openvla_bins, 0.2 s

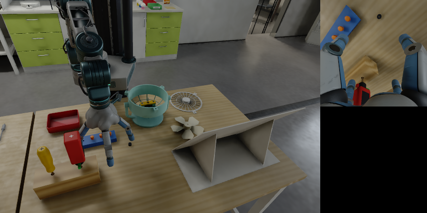R -189 127 677, -4 84 55, 36 52 -77, 160, tips 0 -89 158, 90 0 158, 0 90 158, -90 0 158. Base. Camera 654, 8 -78 -62

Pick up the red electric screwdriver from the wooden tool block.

129 109 116 133 127 130 222 128 133 128 123 128 128 128 124 128 133 128 128 128 128 128
